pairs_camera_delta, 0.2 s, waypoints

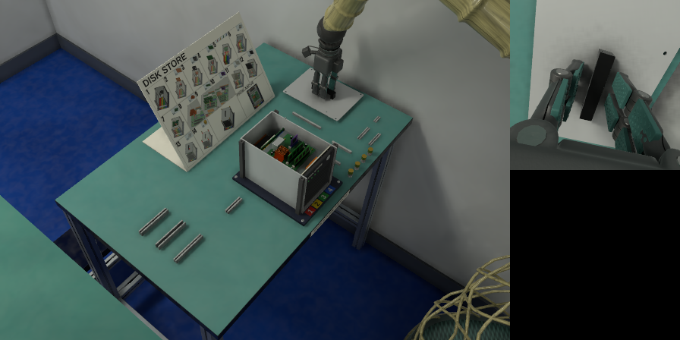R 227 -272 1721, 0 63 78, 64 -60 49, 39. Base. Camera 1187, 0 -64 -77

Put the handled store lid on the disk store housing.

position x=+0 y=+0 z=+0 rotation rx=+0.1 ry=+0.2 rz=+0.3 grip=-39 | base forward=+0 left=+0 turn_left=+0.1
